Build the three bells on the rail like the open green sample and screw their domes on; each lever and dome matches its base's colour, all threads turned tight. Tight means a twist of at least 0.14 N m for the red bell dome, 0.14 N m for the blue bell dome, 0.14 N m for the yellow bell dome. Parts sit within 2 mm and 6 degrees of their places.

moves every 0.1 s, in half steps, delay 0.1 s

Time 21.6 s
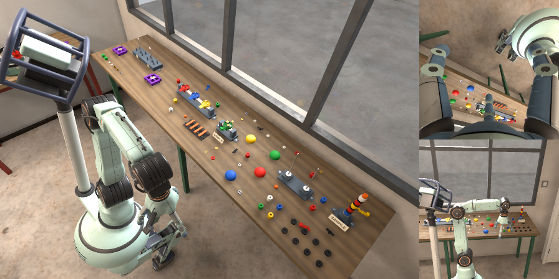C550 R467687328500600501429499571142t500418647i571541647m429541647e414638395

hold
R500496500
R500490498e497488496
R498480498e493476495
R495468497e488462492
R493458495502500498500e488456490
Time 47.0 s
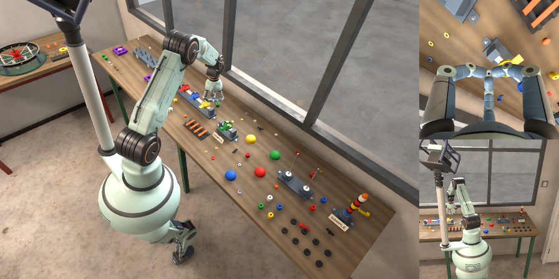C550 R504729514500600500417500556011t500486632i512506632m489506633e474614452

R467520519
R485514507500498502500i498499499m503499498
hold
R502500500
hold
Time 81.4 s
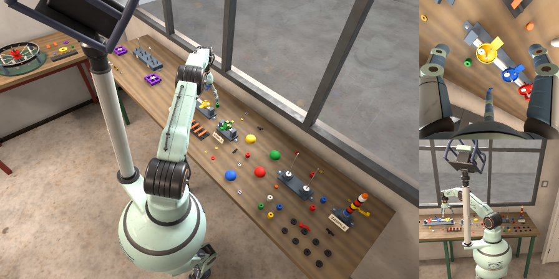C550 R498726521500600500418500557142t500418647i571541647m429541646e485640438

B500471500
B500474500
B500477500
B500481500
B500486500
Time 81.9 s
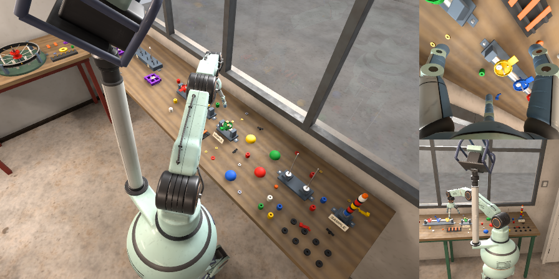C550 R508726509500600500418500557142t500418647i571541647m429541646e495640426

B500490500
hold
hold
hold
hold
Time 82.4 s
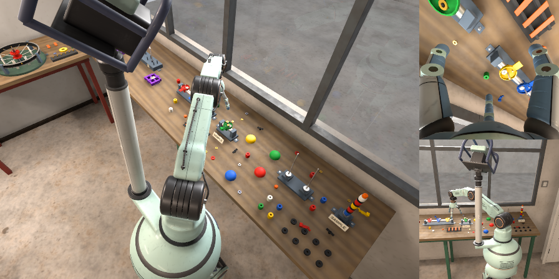C550 R511726506500600500418500557142t500418647i571541647m429541646e498640423

hold
hold
R508496486t500512500i489494500m511494500
R516492468
R532484443t500511500i490495500m510494500
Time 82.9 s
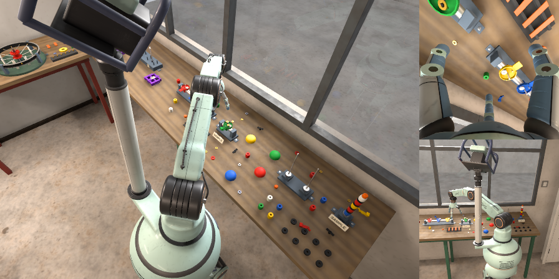C550 R512725504500600500418500557135t500424647i566538647m435538647e499635421

R544478420t500507499i491495499m509495499
R553472402500498500500t500506500i490494500m510494500
R557470393500496500500t500505500i490494500m510494500
R558470387498496500500t500506500i489494500m511494500
R558470387498496500500t500507500i490494500m511494500
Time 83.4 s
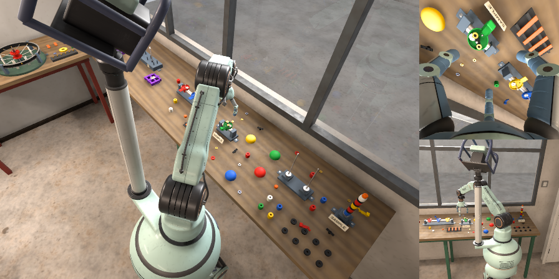C550 R523720483500600501417499555107t500435647i552530647m448530647e505615408

R558470389498494498500t500508500i490494500m510494500
R560470389498494498500t500509500i490494500m510494500
R558470391498496500500t500509500i490494500m510494500
R560470389498496500500t500509500i490494500m510494500
R560470391498494498500t500508500i489494500m510494500
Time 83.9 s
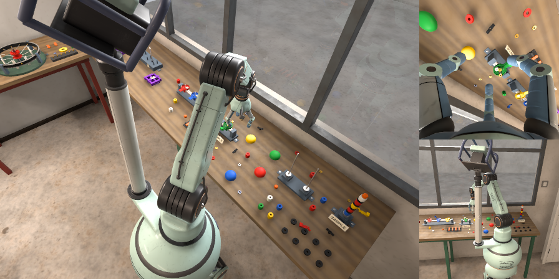C550 R539711453500600502414499552077t500447647i538522647m463521647e510597388

R560470391496494499500t500511500i489494500m510494500
R558470391t500512500i489494500m510494500
R560472389498496500500t500512500i495497500m504498500
R560474389498494500500t500513500i495497500m505497500
R560474389498494498500t500513500
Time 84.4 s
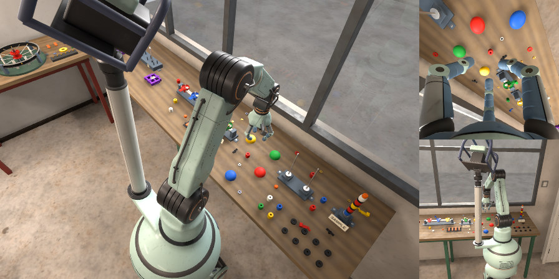C550 R555703423500600501412499548045t500463647i523513647m476514647e511587369

R560476389498496498500t500503499i494497499m505497499
R562480386498496498500t500505500i499500500m501499500
R564492386498494498500t500503500
R564504386498494498500i502501500
R564516388498496500500
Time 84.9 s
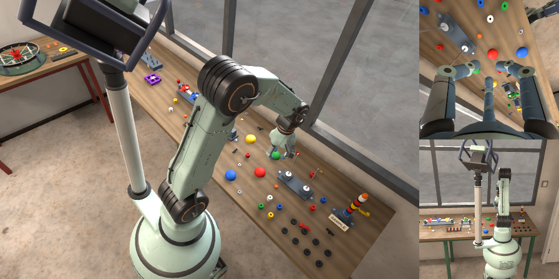C550 R571698392500600501410499543032t500474647i520512647m480511646e511583356

R562526390498496500500
R562534390498494498500
R562540390498494498500
R557550395498496498500
R553564404498496498500
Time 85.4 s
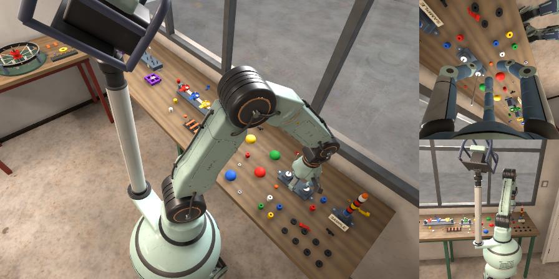C550 R587705362500600501408499539032t500476647i521512647m479512647e522586349

R545582424498496498500
R533598447498496498500
R519606472
R509600492
R502578500
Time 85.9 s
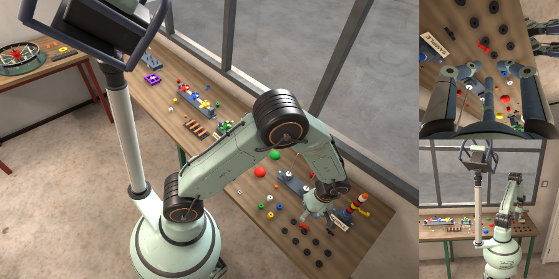C550 R596730344500600501407499536032t500476647i521512647m479512647e544600345

R500552502
R500524500
R500506500
hold
hold
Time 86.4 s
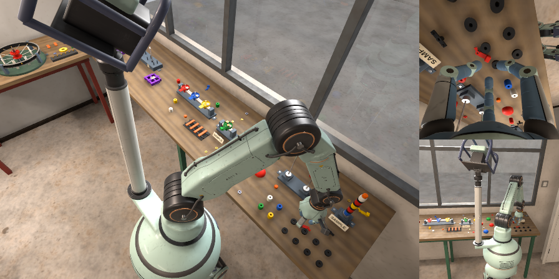C550 R596739345500600500407500536032t500476647i521512647m479512647e548604346

hold
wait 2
R500512502500498500500
R501526504500496500500
R503540506498496500500
R503548506498496500500
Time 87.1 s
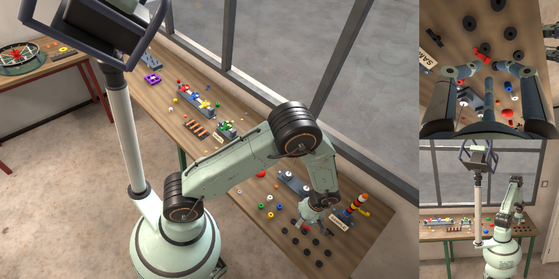C550 R597744345500600500406500534032t500476647i521512647m479512647e551607346

R501544504
R500534502
R500522500
R500516500
R500508500
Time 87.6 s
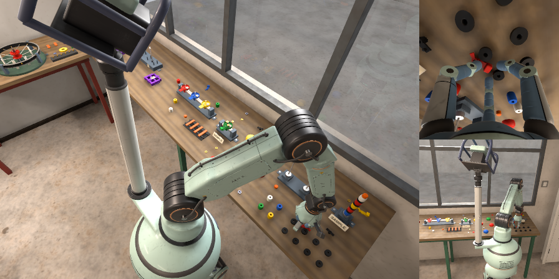C550 R597753346500600499406500533031t500477646i521512647m479512647e556613347

Rt500499500
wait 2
Rt500504500i496497500m505498500
hold
Rm505498500
Rt500503501i496498500m505497500
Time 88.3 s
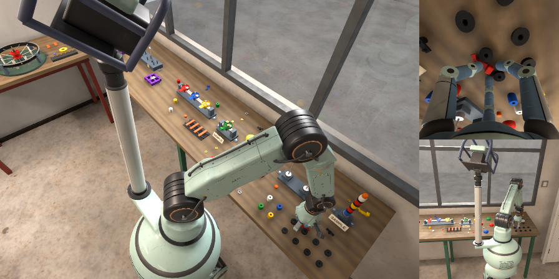C550 R597753346500600499406501533024t500480646i518510647m483510647e556613347

Rt500503501i496498500m504497500
Rt500503501i495498500m505497500
Rt500504500i500500499m500500499
Rt500504500i500500499
Rt500504500
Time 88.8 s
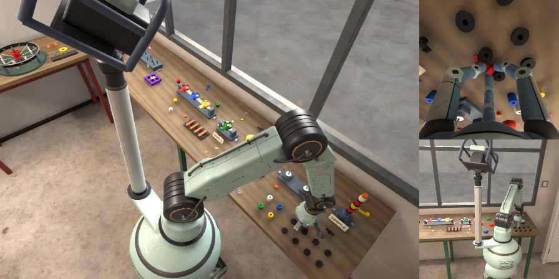C550 R597753346500600499406501533017t500485646i516509647m485508648e556613347

Rt500503501
Rt500503501
Rt500501501
Rt500500499i495498498m505497498
Rt500501498i492496496m508496496
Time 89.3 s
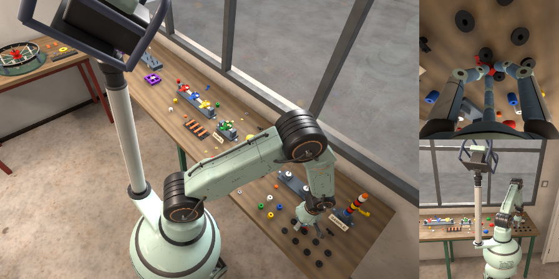C550 R597753346500600499406500533014t500492646i517509647m484509647e556613347

R500500500m507496497
R500494500t500502499i493496497m507497497
R500482500i493497498
R500472500i493498498
R500468500
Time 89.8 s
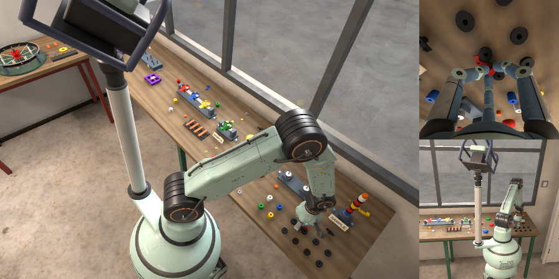C550 R597750346500600500406500533012t500492645i516508646m486507646e554611347

R498472500
R500480500
R500492500
hold
hold
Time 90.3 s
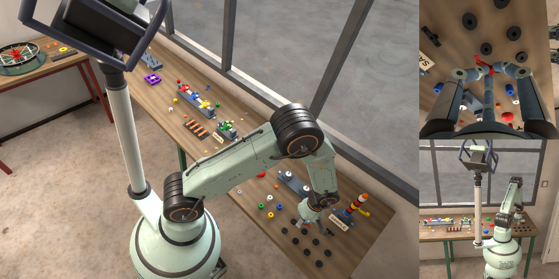C550 R597745346500600500406500533012t500492645i516508646m486507646e552608347

R490494510500504500500
R479486520500514500500
R468480535502542500500
R458480545502568500500
R455484549500584500500
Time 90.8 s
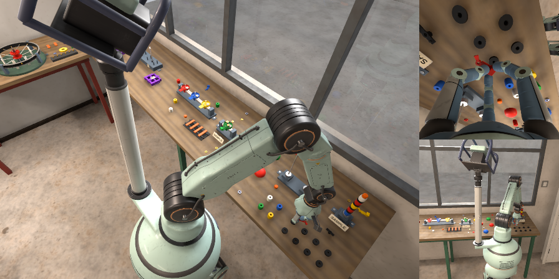C550 R593743350500600500412500547012t500492645i516508646m486507646e549605349

R453488550500590502500
R453492550502594502500
R455494549502594502500
R455498549502592502500
R453500552502594502500
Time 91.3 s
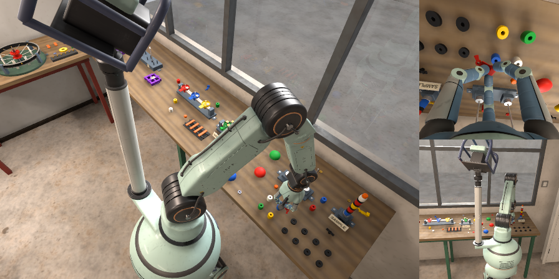C550 R579740365500600500483500599012t500492645i516508646m486507646e539599358

R453502552500594502500m506498498
R453504550500594502500
R453506550502594500500
R451508552502590500500
R449512555502566502500
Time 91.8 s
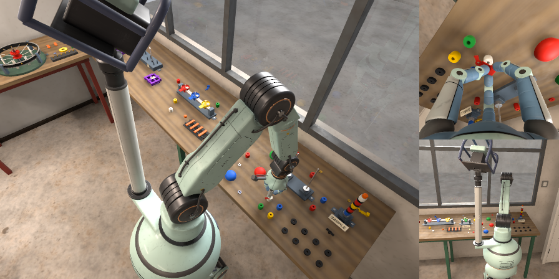C550 R567740377500600500558500582012t500492645i515508646m485507646e535598364

R453518552500538502500m507498497
R466530535500518502500
R483540518
R495542505
R500536500
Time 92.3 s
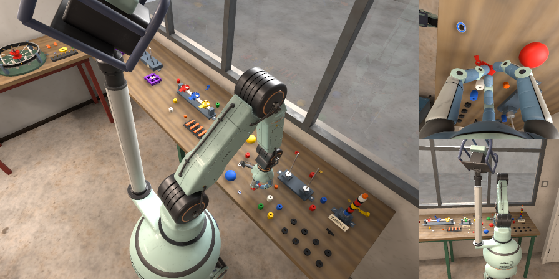C550 R557748388499600499582501558012t500492645i516508646m486507646e536603375

R500526500i492498497
R500518500
hold
R500504500
hold
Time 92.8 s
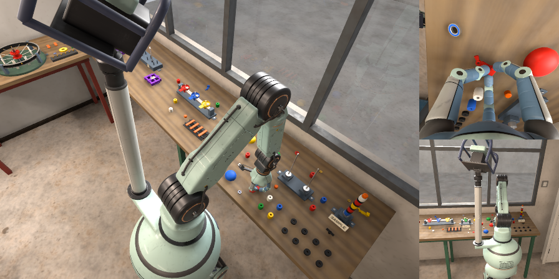C550 R557753388499600500582501558011t500493644i515508646m486507646e538606376

Rt500501500
Ri494498498m505499498
Ri498499499m502499499
Rt500499500i501501500m499500500
Rt500496500i503502500m497502500
Rt500494500i504503500m496503500
Rt500483502i508505500m492506500
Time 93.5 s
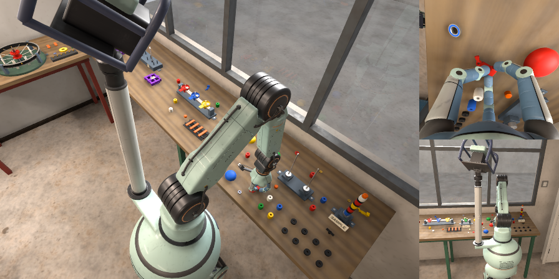C550 R557753388499600500582501558014t500492643i517509646m484508646e538606376

Rt500481503i505503500m495504500
Rt500480503i501501500m498502500
R500500500t500484503
R500494500t500487503
R500486500500496498500t500492503
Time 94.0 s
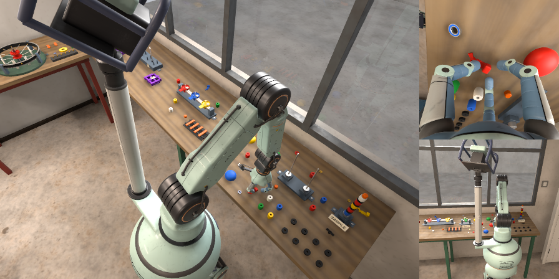C550 R557753388499600500582501558037t500469646i521512646m479512646e538606376

R502478500500480498500t500501502
R502476502500460500500t500508500
R502476502500438500500t500509499
R500480500500424500500
R500482500500418500500t500503499
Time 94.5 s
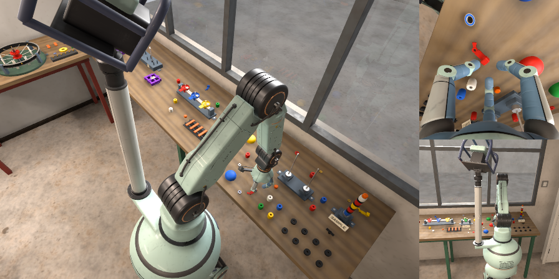C550 R557747388500600500556500583034t500474647i521512646m479512646e535602374

R502482502500420500500
R502482502500428500500t500501500
R502484502500442498500
R500490500498466500500
hold
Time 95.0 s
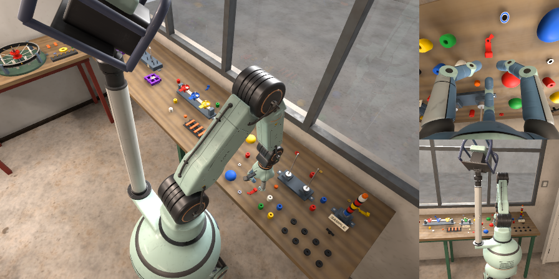C550 R558743388500600500494500600032t500476647i521512646m479512646e531598372

R500500500500500500500
hold
hold
R493508495
R486518490500498500500
